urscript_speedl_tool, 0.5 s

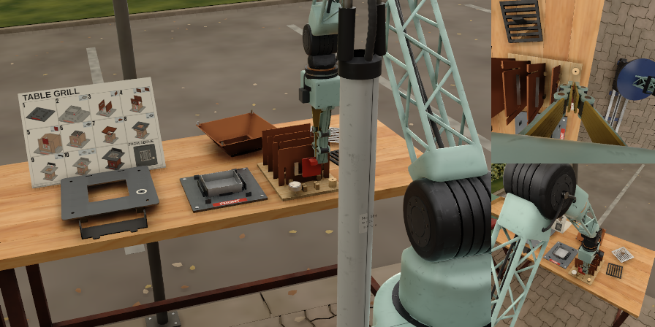R 178 747 1635, -1 100 0, 27 0 -96, 2. Camera 852, -2 42 91, 100 5 0

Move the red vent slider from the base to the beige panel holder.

speedl(in_tool([0.000, -0.001, 0.027, 0.00, 0.00, 0.00]), a=5)
rq_move(255)
